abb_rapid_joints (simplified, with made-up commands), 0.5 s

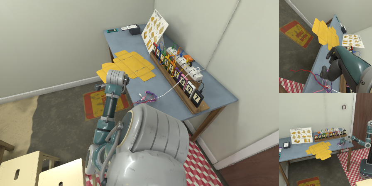R joints 29 -1 75 117 -28 -80 -30, 250 -578 929, -23 -12 -97, 43 -90 0, 16, tips 17 25 106, 17 68 108, 6 43 74, -10 40 66, -21 39 60. Torso joints 777. Base. Head -80 49. Camera 66 -81 1496, 12 -65 -75, -98 -18 0
MoveAbsJ [28.6,-1.3,75.3,116.9,-27.7,-79.5,-30.5], v10, fine, tool0;
g_MoveTo 15.5;
Set_thumb [17.2,25.3,106.5];
Set_index [17.1,68.3,107.6];
Set_middle [6.4,43.2,74.1];
Set_ring [-10.1,40.0,66.3];
Set_little [-21.2,38.9,59.8];
Set_torso [777.2];
Set_base [0.0,0.0,0.0];
Set_head [-79.8,48.8];

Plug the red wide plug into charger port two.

MoveAbsJ [29.1,-0.8,75.0,117.7,-28.1,-80.8,-31.0], v40, fine, tool0;
Set_thumb [17.1,25.2,106.5];
Set_index [17.0,68.1,107.6];
Set_middle [6.5,43.3,73.7];
Set_ring [-10.1,40.3,65.5];
Set_little [-21.3,39.3,59.5];
Set_torso [751.3];
